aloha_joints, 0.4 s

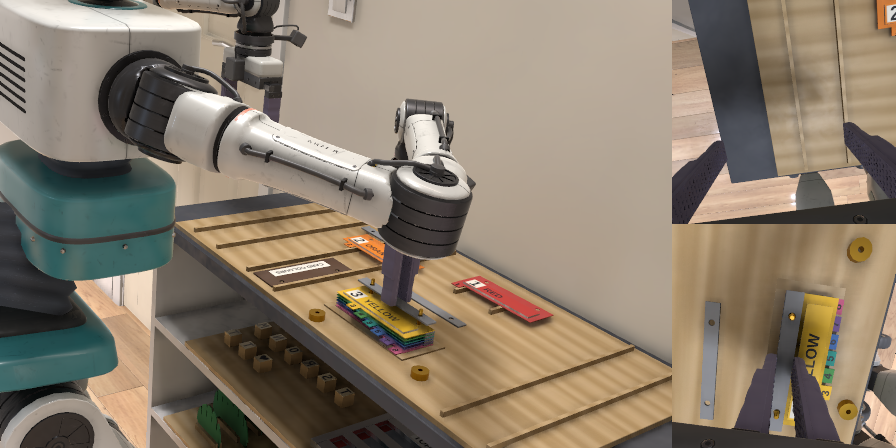R joints 73 60 -74 116 83 -95 -37, 408 -272 859, 0 0 -100, -100 -1 0, 17. L joints 101 45 -90 113 -80 94 -112, 410 179 953, 0 0 -100, 0 -100 0, 128. Torso joints 316. Base. Camera -401 -1131 1399, 58 73 -35, 80 -58 11
[1.766, 0.793, -1.571, 1.965, -1.391, 1.645, -1.961, 1.00, 1.270, 1.054, -1.288, 2.018, 1.443, -1.650, -0.640, 0.14, 0.316, 0.000, 0.000, 0.000]

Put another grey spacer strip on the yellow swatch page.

[1.766, 0.793, -1.571, 1.964, -1.392, 1.645, -1.961, 1.00, 1.256, 1.054, -1.294, 2.016, 1.429, -1.635, -0.642, 0.07, 0.316, 0.000, 0.000, 0.000]
